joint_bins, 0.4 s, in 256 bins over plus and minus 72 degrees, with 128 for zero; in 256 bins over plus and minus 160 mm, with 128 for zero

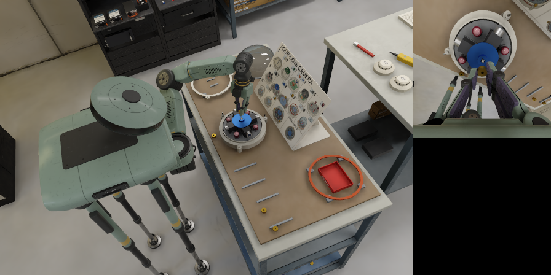R joints -82 112 62 108 49 111 -72, 555 122 169, -15 -9 -99, 53 -85 0, 18. Torso joints 597. Base. Camera 236 -816 1312, 9 60 -80, 93 -33 -14

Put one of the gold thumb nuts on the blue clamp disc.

128 127 129 129 129 127 128 21 128 128 128 128
